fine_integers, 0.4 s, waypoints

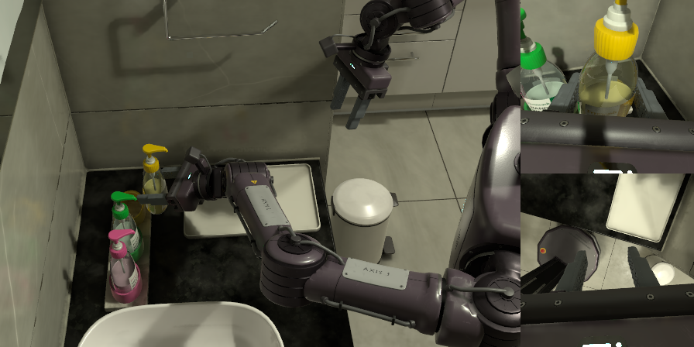R 389 -138 1141, 19 18 -97, 69 -72 0, 50. L 756 -12 931, 94 6 -34, 6 -100 -1, 62. Base. Camera 225 827 2014, 22 -64 -73, -94 -33 0
38933,-13797,114091,-28024,-11211,-3727,5024,75614,-1177,93088,-25383,-702,-17735,6228,0,0,0

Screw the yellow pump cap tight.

38929,-13777,114088,-28020,-11207,-3721,5024,81830,-937,92597,-25375,-674,-17755,5245,-18,-7,1
